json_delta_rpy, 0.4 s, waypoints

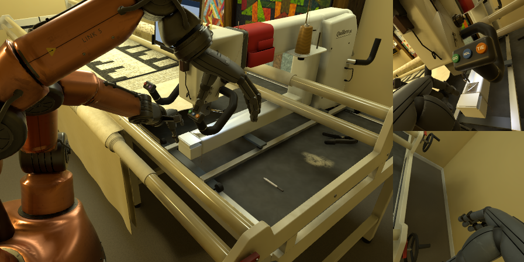R 524 34 557, 0 0 -100, 100 0 0, 81, tips 13 -10 103, 18 89 104, 3 90 105, -11 90 102. L 363 398 281, 33 19 -93, -4 -98 -21, 48, tips 13 2 105, 13 -80 105, 6 -36 62, -8 -34 55. Camera 539 -437 800, -12 84 -52, 99 13 -1

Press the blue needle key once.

{"right": {"position": {"x": 0.3, "y": 1.0, "z": -0.3}}, "left": {"position": {"x": 0.4, "y": -45.5, "z": 41.8}, "rotation": {"roll": 2.7, "pitch": -3.0, "yaw": 4.0}, "grip": 0.59, "thumb": {"thumb_x": 0.0, "thumb_y": -0.1, "thumb_z": 0.0}, "index": {"index_x": 0.0, "index_y": -0.1, "index_z": 0.0}, "middle": {"middle_x": 0.0, "middle_y": 0.0, "middle_z": 0.1}, "ring": {"ring_x": 0.0, "ring_y": 0.0, "ring_z": -0.2}}}
